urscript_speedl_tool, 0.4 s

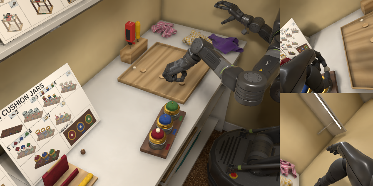R 467 843 1788, -70 41 59, -43 -90 11, 96, tips 15 -12 123, 21 106 124, 4 106 125, -13 107 122, -28 104 102. L 149 884 1176, 0 100 0, 99 0 -13, 5, tips 18 -33 106, 19 -61 108, 7 -45 65, -10 -42 57, -22 -41 52. Base. Camera 1025, 0 63 78, 100 0 0

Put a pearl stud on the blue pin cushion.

speedl(in_tool([0.000, 0.000, 0.000, 0.00, 0.00, 0.00]), a=5) # right
rq_move(0) # right
set_thumb([0.000, 0.000, 0.000]) # right
set_index([0.000, 0.000, 0.000]) # right
set_middle([0.000, 0.000, 0.000]) # right
set_ring([0.000, 0.000, 0.000]) # right
set_little([0.000, 0.000, 0.000]) # right
speedl(in_tool([-0.224, -0.029, 0.000, 0.00, 0.00, 0.00]), a=5) # left
rq_move(255) # left
set_thumb([0.000, 0.000, 0.000]) # left
set_index([0.000, 0.000, 0.000]) # left
set_middle([0.000, 0.000, 0.000]) # left
set_ring([0.000, 0.000, 0.000]) # left
set_little([0.000, 0.000, 0.000]) # left
set_base([0.000, 0.000, 0.000])
